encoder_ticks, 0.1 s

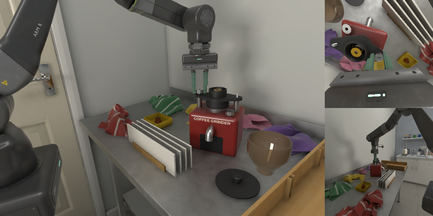R joints -9 45 65 0 70 128, 656 25 203, 0 0 -100, -87 48 0, 25. Torso joints 460. Base. Camera 306 -564 396, 31 88 -35, 93 -36 -7
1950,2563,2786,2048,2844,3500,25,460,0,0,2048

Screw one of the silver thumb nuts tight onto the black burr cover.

1950,2563,2785,2048,2845,3693,40,460,0,0,2048
